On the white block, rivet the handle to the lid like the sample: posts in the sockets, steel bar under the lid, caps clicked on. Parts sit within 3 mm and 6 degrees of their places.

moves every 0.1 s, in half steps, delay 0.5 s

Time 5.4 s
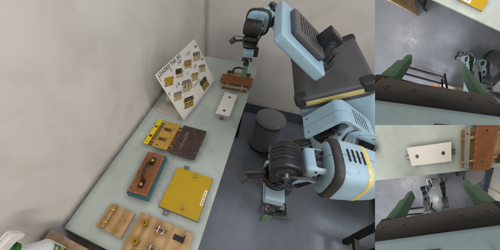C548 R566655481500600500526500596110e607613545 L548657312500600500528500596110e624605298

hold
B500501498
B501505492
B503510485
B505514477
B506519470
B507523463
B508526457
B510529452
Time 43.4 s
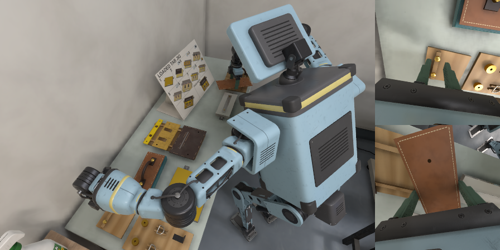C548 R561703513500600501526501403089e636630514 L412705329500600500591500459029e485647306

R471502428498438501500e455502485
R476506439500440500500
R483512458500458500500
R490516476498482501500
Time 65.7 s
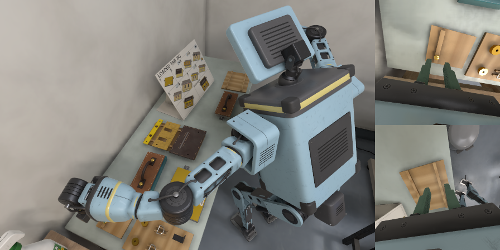C548 R588687548499600500593501463032e657633515 L407704317501600500591500460028e483648308

L499518498
L499534498
L497532499
L498520501
L500512500
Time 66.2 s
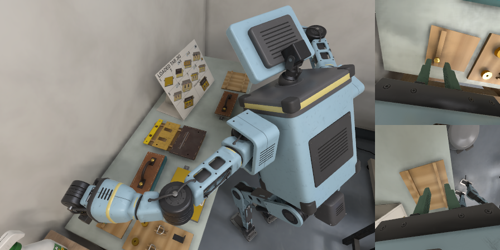C548 R588687548499600500593501463032e657633515 L407706317500600500592500460028e483648308

hold
L500502500
L500500500500500500472
hold
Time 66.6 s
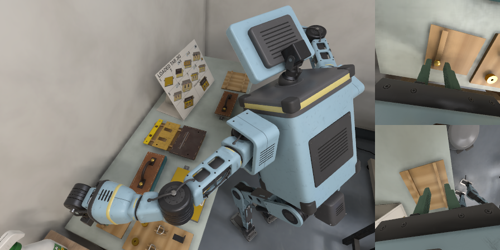C548 R587687548500600500593501463032e657633515 L407711317500600500592500460028e483649308

L500500500
hold
hold
hold
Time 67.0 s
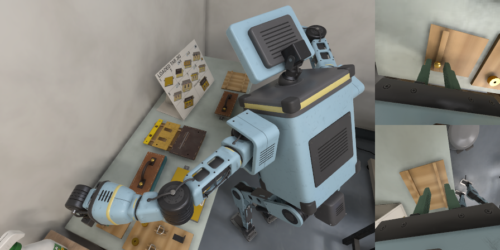C548 R587687548500600500593501463032e657633515 L407712317500600500592500460023e483649308

L500482500
L501458502
L505426504
L510406512
L525406536
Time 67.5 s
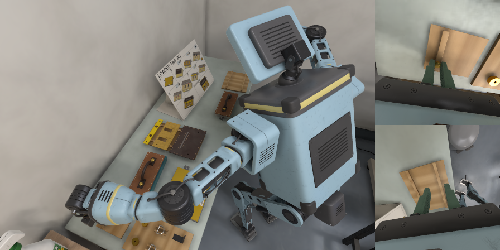C548 R588687548500600500593501463032e657633515 L407712317500600500592500460014e483649308

L540422564e515496486
L554452586
L563482600
L567498607
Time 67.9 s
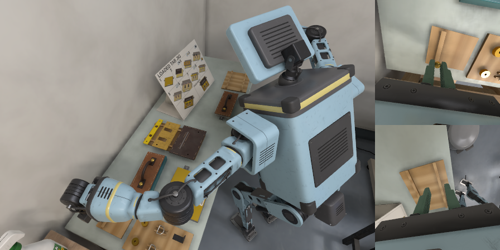C548 R587687548500600500593500463032e657633515 L408698318500600500592500460014e484647307

L568502608500500500500
L568504608e495508503
L568504608
L568502608
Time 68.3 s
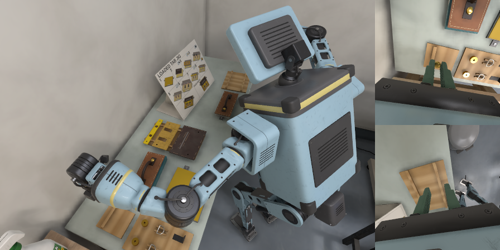C548 R588687548500600500593500463032e657633515 L418687335500600500592500460014e488646304

L571504609
L570502607
L570502605
L573502605
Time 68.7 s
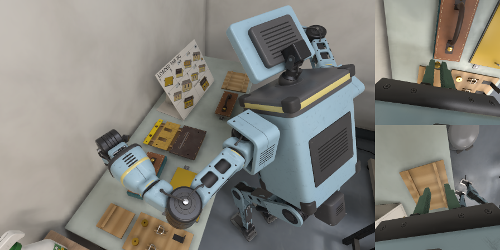C548 R587687548499600500593501463032e657633515 L433687357499600500592501460014e487646304

L572502604
L574502602500498500500
L576502599
L579500599
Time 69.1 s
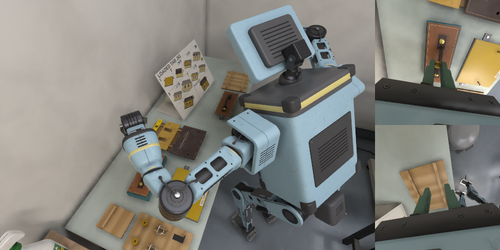C548 R588687548500600500593500463032e657633515 L448687380500600500592500460014e480647311

L578500598
L578502598e462510609
L581502595
L583500594
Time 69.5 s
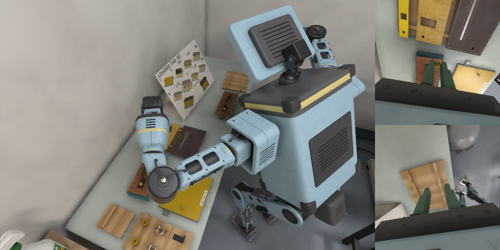C548 R587687548500600500593500463032e657633515 L464688402499600500592500461014e470649327

L585500593
L583502592e500502628
L585502591e509480620
L587500590e519474618
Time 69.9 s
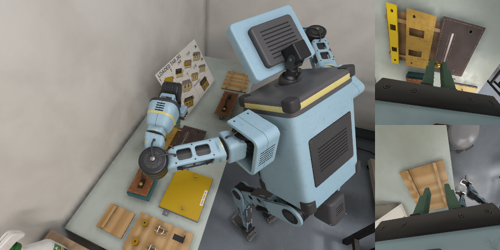C548 R587687548500600500593500463032e657633515 L481688422500600499592500461014e461652350

L590498590
L590502587
L590502587e547474610
L590500587e554468601
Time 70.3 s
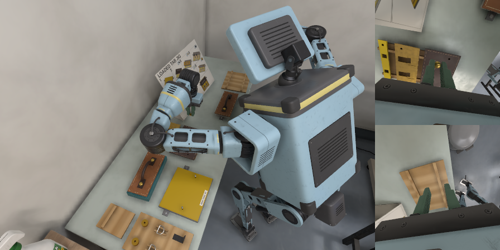C548 R587687548500600500593500463032e657633515 L500688442500600499592500461014e461652378

L589498586e565480601
L590500587e571492595
L590502587e581492591
L590504587e588492584
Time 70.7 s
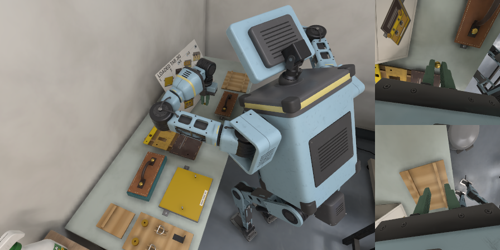C548 R587687548500600500593500463032e657633515 L519688461500600499592499461014e470648404

L585512583
L571534569
L550554549
L527556528
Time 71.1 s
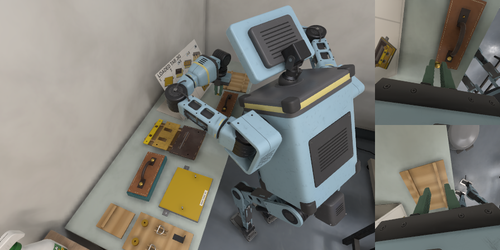C548 R588687548500600500593500463032e657633515 L539688479500600499592499461014e485644425

L506546510
L499532503502498499500
L498518501
L500510500
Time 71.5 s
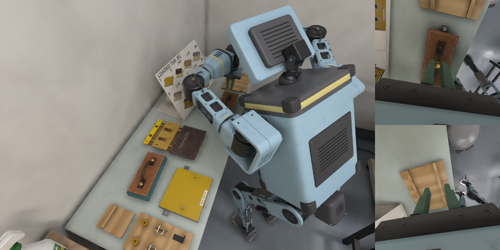C548 R588687548500600500593500463032e657633515 L554695494500600499592500461014e502647438

L499506498
hold
L498500501
hold
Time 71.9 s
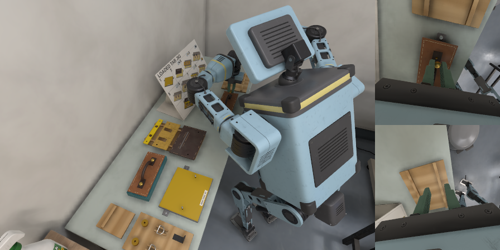C548 R587687548500600500593501463032e657633515 L555702495500600500592500462014e503651438

hold
L498514501
L497526502
L498526501
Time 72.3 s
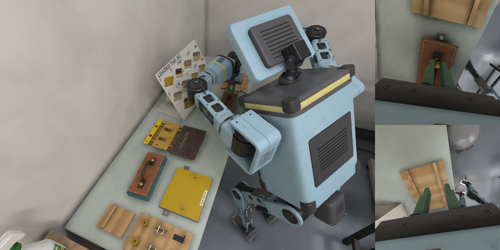C548 R587687548500600500593501463032e657633515 L555703495500600500592500461014e503652438

L500518500
L500512500
L500510500e501496502
L500508500e501496502
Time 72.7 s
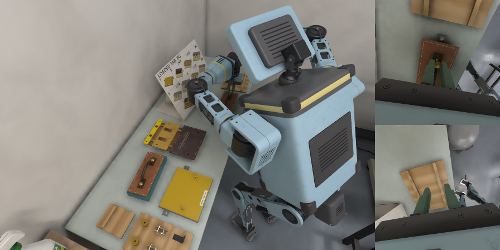C548 R588687548499600500593501463032e657633515 L555706495500600500592500461014e503653438

L500504500
L500502500
hold
hold
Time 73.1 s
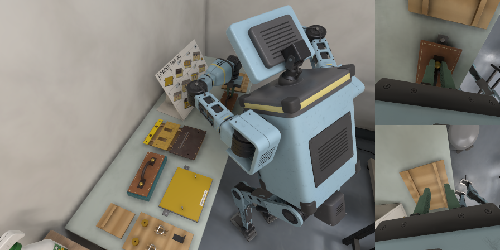C548 R588687548500600500593501463032e657633515 L555709495500600500592500461014e503654438

L500502500500500500510
L500502500500500500508
hold
hold
L500496500
